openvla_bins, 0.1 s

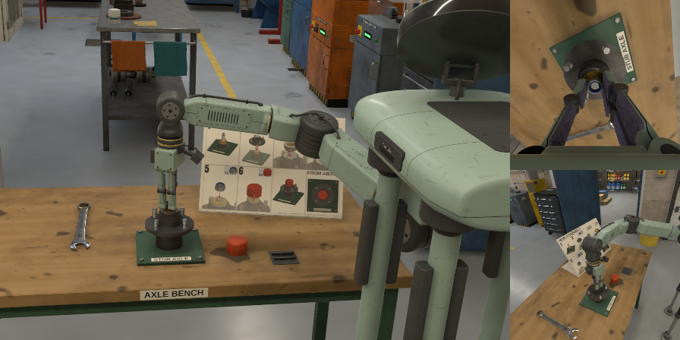R -217 76 1767, -5 93 36, -23 34 -91, 23. Base. Camera 864, 5 -93 -37

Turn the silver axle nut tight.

128 128 128 127 167 143 29 128 128 128
